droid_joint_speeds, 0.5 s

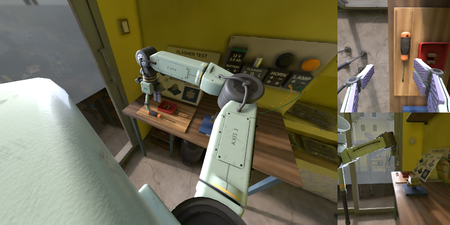R joints -10 110 -86 90 -70 94 -4, 511 455 953, 0 1 -100, 96 28 0, 80. Torso joints 619. Base. Camera 216 56 1353, 52 50 -69, 69 -73 0

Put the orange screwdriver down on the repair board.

done
